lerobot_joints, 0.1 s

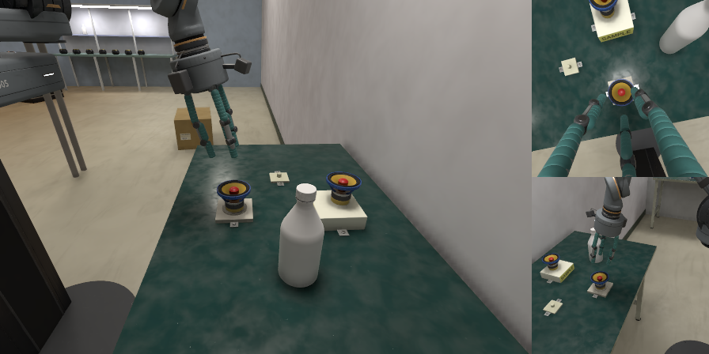R joints -44 63 38 121 29 10 99, 550 3 178, 25 0 -97, 46 -88 12, 57. Torso joints 798. Base. Camera 591 -561 404, 8 88 -47, 100 -8 2
{"j1.pos": -43.9, "j2.pos": 63.2, "j3.pos": 37.8, "j4.pos": 120.7, "j5.pos": 28.9, "j6.pos": 10.4, "j7.pos": 99.2, "grip.pos": 44, "t1.pos": 798.2, "forward.pos": 0.0, "left.pos": 0.0, "turn_left.pos": 0.0}

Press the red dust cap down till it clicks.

{"j1.pos": -45.7, "j2.pos": 65.4, "j3.pos": 36.8, "j4.pos": 121.4, "j5.pos": 30.5, "j6.pos": 10.1, "j7.pos": 97.2, "grip.pos": 75, "t1.pos": 798.2, "forward.pos": 0.0, "left.pos": 0.0, "turn_left.pos": 0.0}
